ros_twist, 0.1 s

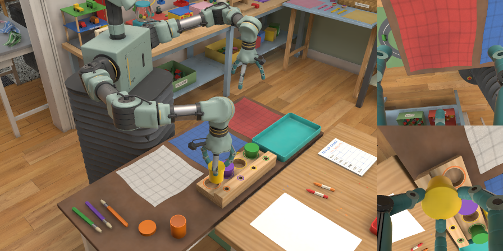R 581 -325 155, -1 3 -100, -20 98 3, 52, tips 0 -32 146, 31 18 146, -28 18 146. L 518 231 204, 0 0 -100, 0 -100 0, 142, tips 0 82 147, 71 -41 147, -71 -41 147. Base. Camera 869 -1228 1009, -32 74 -59, 92 39 -1

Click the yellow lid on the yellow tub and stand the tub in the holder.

right_twist: {linear: {x: 0.036, y: 0.191, z: 0.000}, angular: {x: 0.00, y: 0.00, z: -0.05}}
right_gripper: {position: 0.037}
right_thumb: {thumb_x: 0.000, thumb_y: 0.000, thumb_z: 0.000}
right_index: {index_x: 0.000, index_y: 0.000, index_z: 0.000}
right_middle: {middle_x: 0.000, middle_y: 0.000, middle_z: 0.000}
left_twist: {linear: {x: 0.000, y: 0.000, z: 0.000}, angular: {x: 0.00, y: 0.00, z: 0.00}}
left_gripper: {position: 0.142}
left_thumb: {thumb_x: 0.000, thumb_y: 0.000, thumb_z: 0.000}
left_index: {index_x: 0.000, index_y: 0.000, index_z: 0.000}
left_middle: {middle_x: 0.000, middle_y: 0.000, middle_z: 0.000}
cmd_vel: {linear: {x: 0.000, y: 0.000}, angular: {z: 0.00}}
